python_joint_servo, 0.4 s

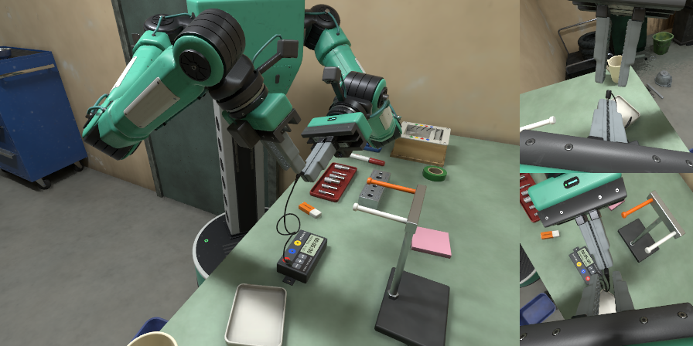R joints 69 24 -40 78 -99 100 -67, 706 -125 268, 5 52 -85, 93 29 23, 18. L joints 49 10 -40 94 49 -59 152, 701 -88 238, 50 -75 -43, -86 -38 -35, 1. Torso joints 642. Camera 1112 -306 512, -82 26 -51, 32 95 -3
right.servo_j([1.196, 0.420, -0.695, 1.361, -1.732, 1.743, -1.169])
right.gripper.move(0.018)
left.servo_j([0.864, 0.169, -0.697, 1.641, 0.862, -1.030, 2.652])
left.gripper.move(0.001)
torso.move(0.642)

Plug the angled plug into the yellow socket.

right.servo_j([1.191, 0.418, -0.698, 1.361, -1.736, 1.735, -1.170])
left.gripper.move(0.000)
